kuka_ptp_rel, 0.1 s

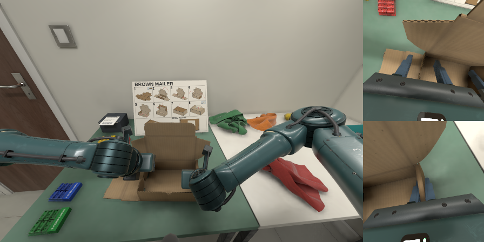R joints 93 26 -112 135 -140 94 -60, 397 -85 22, 68 -7 -73, -10 -100 0, 9. L joints 96 40 -99 135 55 -85 95, 411 106 74, 58 -4 -82, -7 -100 -1, 56. Torso joints 249. Base. Camera 118 -7 430, 85 -6 -52, -8 -100 0

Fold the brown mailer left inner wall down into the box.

R: GRIP(0.0)
L: PTP_REL {A1 0.45, A2 1.91, A3 1.55, A4 -1.88, A5 6.62, A6 0.45, A7 -4.31}
